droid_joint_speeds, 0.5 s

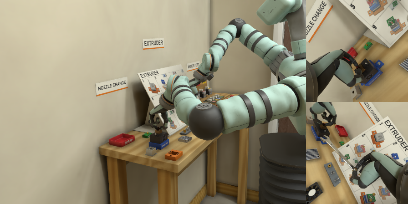R joints 138 66 -122 127 83 -59 108, 502 -136 123, -1 0 -100, 99 10 -1, 0, tips 15 29 91, 15 49 92, 5 29 64. L joints 78 48 -55 105 79 -93 80, 579 81 65, -1 2 -100, -95 30 1, 4, tips 15 -28 90, 15 -52 92, 6 -38 53. Torso joints 164. Base. Camera 295 1050 404, 29 -93 -22, -96 -29 -4

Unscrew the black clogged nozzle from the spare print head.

[0.00, 0.00, 0.00, 0.00, 0.00, 0.00, 0.00, 1.00, 0.000, 0.000, 0.000, 0.000, 0.000, 0.000, 0.000, 0.000, 0.000, -0.02, -0.16, 0.28, -0.81, 1.42, 0.07, -3.04, 0.94, 0.000, 0.001, 0.002, 0.000, 0.000, 0.000, 0.000, 0.002, 0.016, 0.000, 0.000, 0.000, 0.000]
